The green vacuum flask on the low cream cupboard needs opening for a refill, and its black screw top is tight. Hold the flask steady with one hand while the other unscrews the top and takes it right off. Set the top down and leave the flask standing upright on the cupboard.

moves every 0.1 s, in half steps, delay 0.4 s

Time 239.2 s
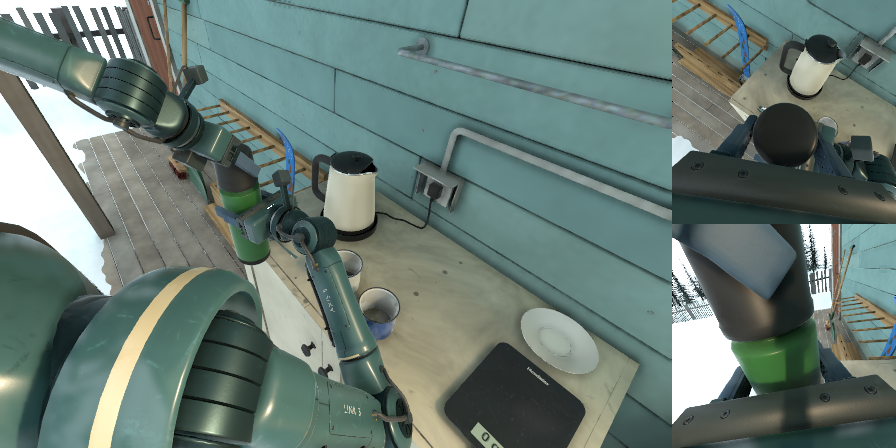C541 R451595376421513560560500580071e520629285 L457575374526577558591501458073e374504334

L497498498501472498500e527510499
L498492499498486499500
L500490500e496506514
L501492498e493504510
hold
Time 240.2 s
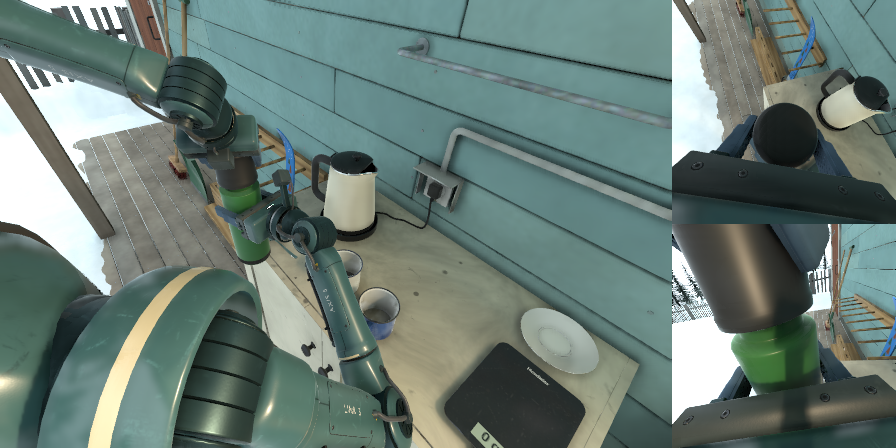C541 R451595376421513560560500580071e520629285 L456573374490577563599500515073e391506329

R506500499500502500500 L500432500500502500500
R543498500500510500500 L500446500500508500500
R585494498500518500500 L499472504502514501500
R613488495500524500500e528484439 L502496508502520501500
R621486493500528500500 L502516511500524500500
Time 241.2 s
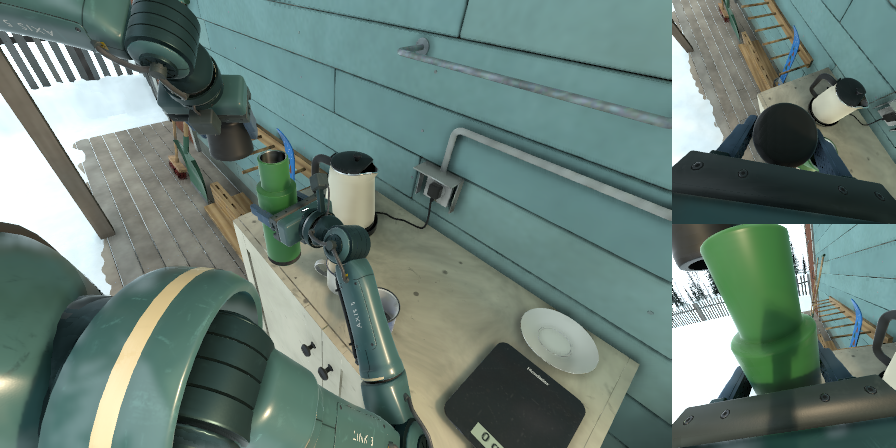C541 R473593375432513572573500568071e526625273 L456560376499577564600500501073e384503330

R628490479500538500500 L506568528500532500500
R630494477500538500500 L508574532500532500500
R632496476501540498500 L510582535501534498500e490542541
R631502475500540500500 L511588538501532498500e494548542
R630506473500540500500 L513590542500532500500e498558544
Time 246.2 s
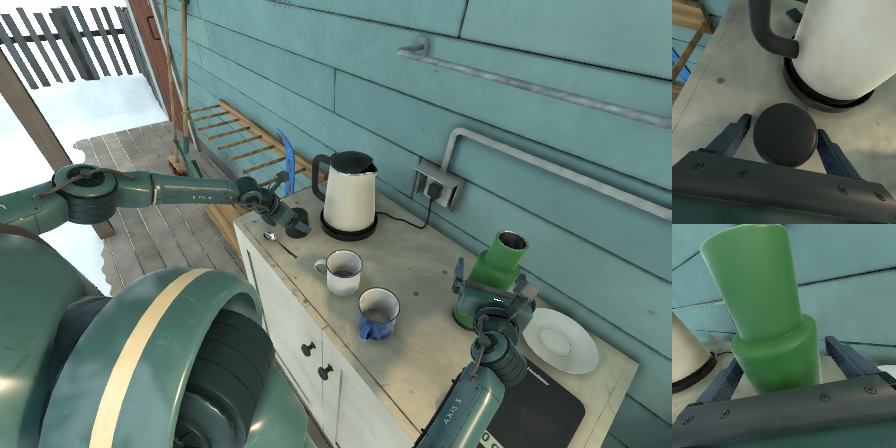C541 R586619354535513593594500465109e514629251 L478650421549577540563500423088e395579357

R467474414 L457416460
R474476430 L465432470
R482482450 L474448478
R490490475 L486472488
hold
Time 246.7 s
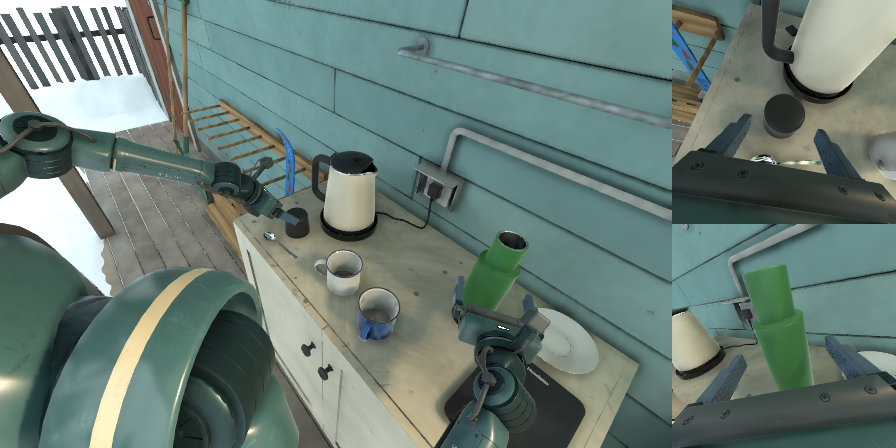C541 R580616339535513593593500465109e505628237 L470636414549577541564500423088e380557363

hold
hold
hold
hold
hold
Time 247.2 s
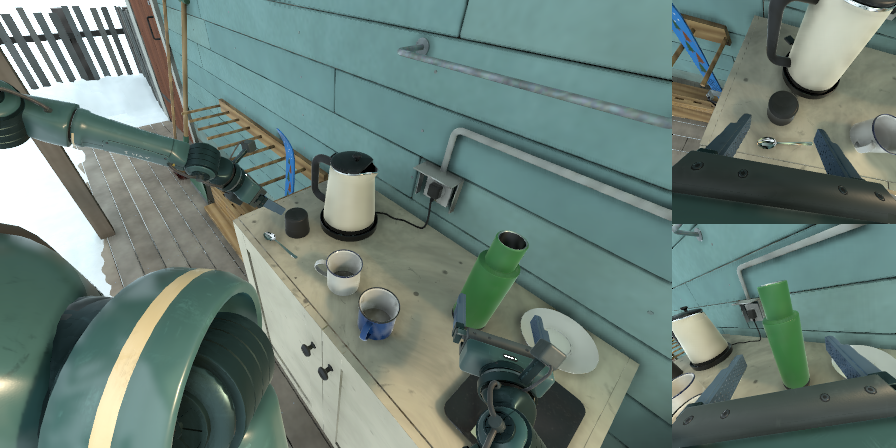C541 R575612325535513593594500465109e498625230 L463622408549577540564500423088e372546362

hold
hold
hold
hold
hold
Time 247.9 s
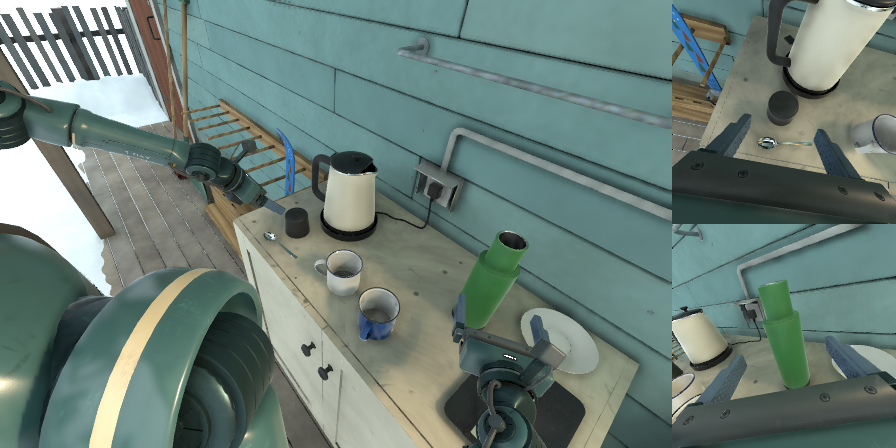C541 R575612325535513593594500465109e498626230 L463622408549577540564500423088e373546362

done
